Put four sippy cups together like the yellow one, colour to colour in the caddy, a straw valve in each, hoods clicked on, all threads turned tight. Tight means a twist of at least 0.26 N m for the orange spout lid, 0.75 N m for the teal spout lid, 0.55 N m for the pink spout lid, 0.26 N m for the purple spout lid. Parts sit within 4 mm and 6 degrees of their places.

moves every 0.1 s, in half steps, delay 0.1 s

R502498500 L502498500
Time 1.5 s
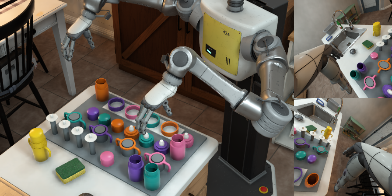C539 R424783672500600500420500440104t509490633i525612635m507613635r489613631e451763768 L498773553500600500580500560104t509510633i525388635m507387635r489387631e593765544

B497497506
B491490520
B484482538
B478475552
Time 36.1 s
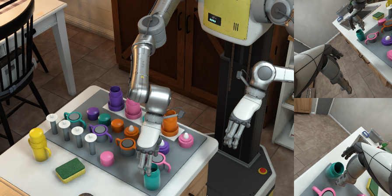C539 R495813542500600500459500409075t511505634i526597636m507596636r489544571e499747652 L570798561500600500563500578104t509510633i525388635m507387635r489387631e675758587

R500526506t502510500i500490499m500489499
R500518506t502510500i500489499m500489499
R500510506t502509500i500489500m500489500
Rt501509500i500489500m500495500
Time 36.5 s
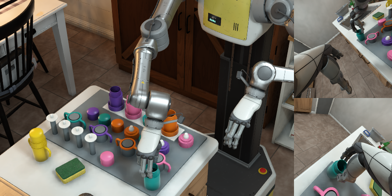C539 R495819542500600500459500409049t513518634i526583635m507582635r489544571e501750651 L570798561500600500563500578104t509510633i525388635m507387635r489387631e675758587

Rt500498500i500496500m500501500
Rt500504499i499499499m500497499
R502492508t501513498i499496499m500493498r500500498
R502482508t502522495i499492498m500489497r500500497
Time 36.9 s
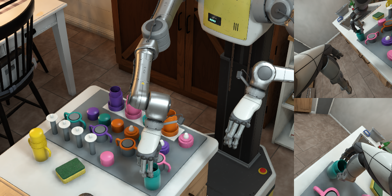C539 R495820542500600500459500409043t513520634i526578635m507578635r489544571e502751651 L570798561500600500563500578104t509510633i525388635m507387635r489387631e675758587

R501460508t502521495i499491498r500500497
R501436510t502522495i498489498m500488497r500500497
R500422526500504500500t501521496r500500497
R499420550500510500500t501521495r500500497
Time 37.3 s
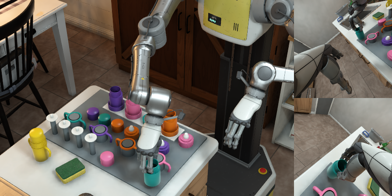C539 R495813542500600500459500409039t514523634i526578635m507578635r489544567e497747652 L570798561500600500563500578104t509510633i525388635m507387635r489387631e675758587

R499436582500518500500t501521495i499489498r500501497
R501456610500526500500t502522495r500501497e407458556
R500476626502530498500t502522495r500501497
R500488630504530498500t501522495m499488496r500501497
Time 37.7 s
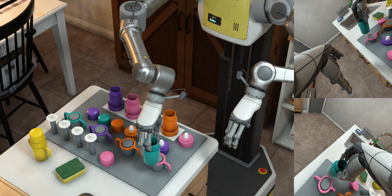C539 R495800554499600499450498413039t514522634i526577635m507577636r489545564e478735662 L570798561499600500563500578104t509510633i525388635m507387635r489387631e675758587

R500496630504530500500t502522495
R502500630504530500500t502522495r500501499
R502500630504532498500t501522495
R500500630504532498500t501522495
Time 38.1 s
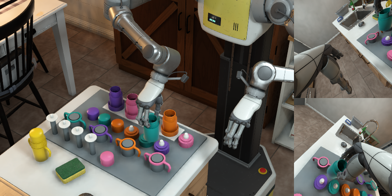C539 R495798585499600498430498429039t514522634i526577635m506577636r489546560e463729675 L570798561499600500563500578104t509510633i525388635m507387635r489387631e676758587

R500514628504530500500t501522495
R500534624504530500500t501522495
R501548610504526500500t501522495
R500556588504520500500t501522495
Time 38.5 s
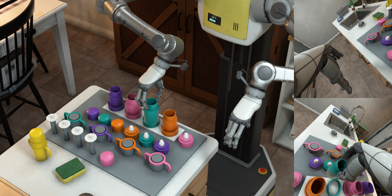C539 R495800609500600498417499444039t514522634i526577635m506577635r489546560e456728685 L570798561499600500563500578104t509510633i525388635m507387635r489387631e675758587

R500546558504514500500t501522495e491540511
R500530534504508500500t501522495
R501514516502504500500t501522495
Rt501522495
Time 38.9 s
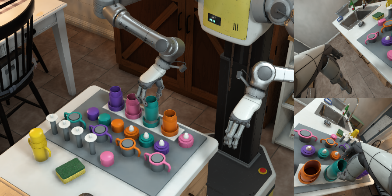C539 R495811625500600499410500456039t514522634i526577635m506577635r489546560e453735688 L570798561500600500563500578104t509510633i525388635m507387635r489387631e675758587

Rt501522495
Rt501522495
Rt501522495
Rt501522495
Rt501522495
R500500500t501521495
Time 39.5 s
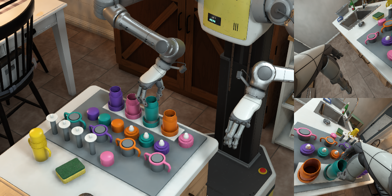C539 R495812626500600500410500456039t514522634i526577635m506577635r489546560e453735688 L570798561500600500563500578104t509510633i525388635m507387635r489387631e675758587

Rt501521495
Rt501522495
R498498502t501522495
Rt501522495
Rt501521495
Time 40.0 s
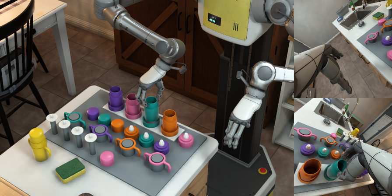C539 R495812625500600500410500456039t514522634i526577635m506577635r489546560e453735688 L570798561500600500563500578104t509510633i525388635m507387635r489387631e675758587

R500500502t501521495
R498504502t501521495
R498508502t501522495
R498508502t501522495
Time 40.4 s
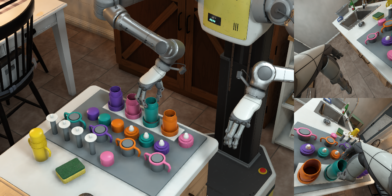C539 R495813625500600500410500456039t514522634i526577635m506577635r489546560e453736688 L570798561500600500563500578104t509510633i525388635m507387635r489387631e675758587

R500510502t501521495
R500510504t501521495
R500510504t500521495
R500510502t500521495
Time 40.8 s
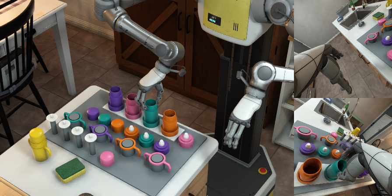C539 R494815625500600500410500456039t514522634i526577635m506577635r489546560e453737687 L570798561500600500563500578104t509510633i525388635m507387635r489387631e675758587

R500510502t500521495
R500510504t500521495
R500508504t500521495
R500506504t500521495
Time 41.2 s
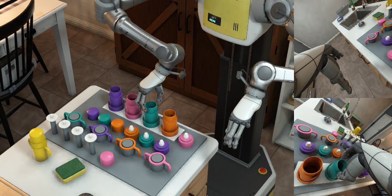C539 R494818625500600500410500456039t514522634i526577635m506577635r489546560e454739687 L570798561500600500563500578104t509510633i525388635m507387635r489387631e675758587

Rt500521495
Rt500521495
R500500502t500521495
Rt500520496m500489497
Rt500510498i499495499m500495498
R500498502t500500499i500501500m500500501
Rt500499500m500501500
Ri500501500
R500490504t500500501i500501500m500501499
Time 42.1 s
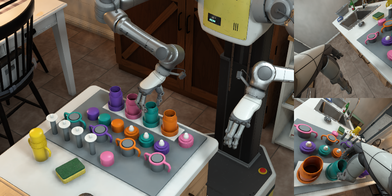C539 R494818625500600500410500456042t514520634i526578635m506578636r489546560e454739687 L570798561500600500563500578104t509510633i525388635m507387635r489387631e675758587

R500478504t500499500i500502500m500502500
R498466498t499496500i500506500m500506500r500499501
R494458492t499493500i500508500m500509500r500498505
R480466469t499491500i500510500m500511500r500497507
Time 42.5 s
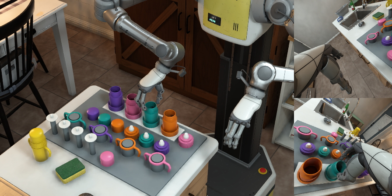C539 R494814624500600500410500456047t513518634i526581636m506581636r489546561e453736687 L570798561500600500563500578104t509510633i525388635m507387635r489387631e675758587

R462482438t498490500i499511500m500511500r500498507
R451496415t498490500i499511500m500511500r500499506
R444500401t498489500i500511500m500511500
R442512399t498489500i500511500m500511500
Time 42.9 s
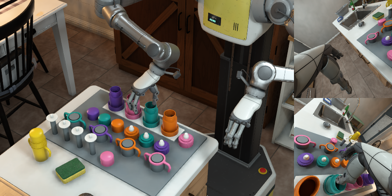C539 R487810612500600501410500457072t511507634i526595636m506595636r489543569e455734685 L570798561500600500563500578104t509510633i525388635m507387635r489387631e675758587

R442530403i500509500m500508500
R451546417
R462554434i500501500
R473546458
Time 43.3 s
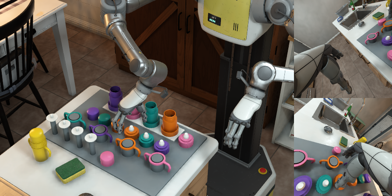C539 R476816591500600501410501456095t510496634i526607636m506606636r489543571e461739677 L570798561500600500563500578104t509510633i525388635m507387635r489387631e675758587

R485526481
R494512496
hold
R500500502
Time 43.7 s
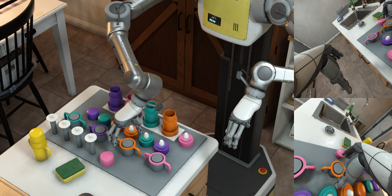C539 R472823585500600501410500456095t510496634i526606636m506606636r489543571e465743674 L570798561500600500563500578104t509510633i525388635m507387635r489387631e675758587

R500498502
Rt500498500i500501500
R500502504t500501500i500497500m500497500
R500510504t501505500i500493500m500493500
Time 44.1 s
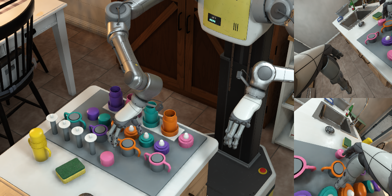C539 R472823584500600500410500456096t509495634i526607636m506606636r489543571e465744674 L570798561500600500563500578104t509510633i525388635m507387635r489387631e675758587

R500518504t502509500i500490500m500490500
R500524502t501508500i500490500m500490500
R500522502t501508500i500490500m500490500
R500516504t501508500i500490500m500489500
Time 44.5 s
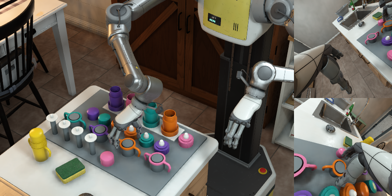C539 R472827584500600500410500456077t511503634i526596636m506596636r489543571e466746673 L570798561500600500563500578104t509510633i525388635m507387635r489387631e675758587

R500508504t501508500i500490500m500489500
Rt501508500i500490500m500495500
Rt501508500i500495500m501495500
Rt500499499i500499499m500498499
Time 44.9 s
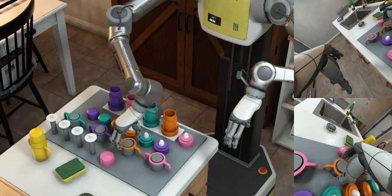C539 R472829584500600500410500456057t512512635i526584636m506585636r489543571e466747673 L570798561500600500563500578104t509510633i525388635m507387635r489387631e675758587

Rt500505499i499496499m500495498r500501499
Rt500512499i499492499m500492498r500500497
R502492504t501516499i499491499m500491498r500500497
R502484504t500516499r500500497
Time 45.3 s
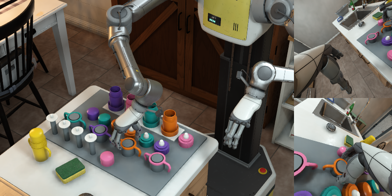C539 R472830584500600500410500456055t512512634i525583635m507583635r489544570e466747673 L570798561500600500563500578104t509510633i525388635m507387635r489387631e675758587

R502462504t501518498i499489499m500489498r500500497
R502436504t501518498r500500497
R511416511500488500500t501518498m500490498r500500497e481460515
R525410522500468500500t501518498r500501497
